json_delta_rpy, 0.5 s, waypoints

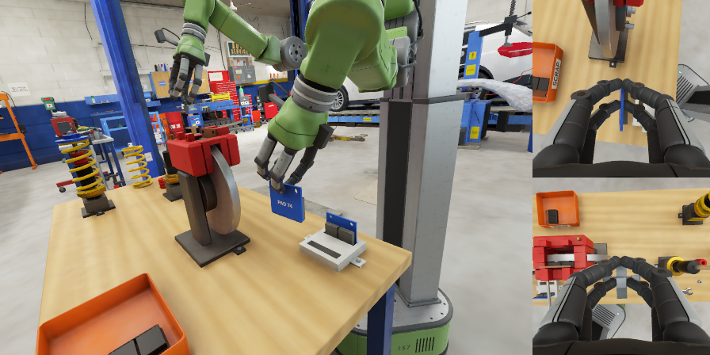R 616 137 349, 34 24 -91, 58 -82 0, 0, tips 19 -7 146, 18 6 146, -18 14 146, -18 -14 146. L 402 428 186, 35 -40 -85, -75 -66 1, 0, tips 18 8 146, 18 -5 146, -18 -7 147, -18 10 147. Base. Camera 430 839 331, -2 -95 -32, -99 6 -11

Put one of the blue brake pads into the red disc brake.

{"right": {"position": {"x": -0.2, "y": -0.3, "z": 0.2}, "thumb": {"thumb_x": 0.0, "thumb_y": 2.2, "thumb_z": -0.7}, "index": {"index_x": 0.0, "index_y": -3.3, "index_z": -1.3}, "middle": {"middle_x": 0.0, "middle_y": -4.5, "middle_z": -1.4}, "ring": {"ring_x": 0.0, "ring_y": 4.8, "ring_z": -1.5}}, "left": {"position": {"x": 83.9, "y": -30.5, "z": 160.9}, "rotation": {"roll": 0.2, "pitch": -0.2, "yaw": 6.8}, "thumb": {"thumb_x": 0.0, "thumb_y": -2.6, "thumb_z": -1.1}, "index": {"index_x": 0.0, "index_y": 3.0, "index_z": -2.0}, "middle": {"middle_x": 0.0, "middle_y": 6.0, "middle_z": -2.3}, "ring": {"ring_x": 0.0, "ring_y": -5.5, "ring_z": -2.2}}}
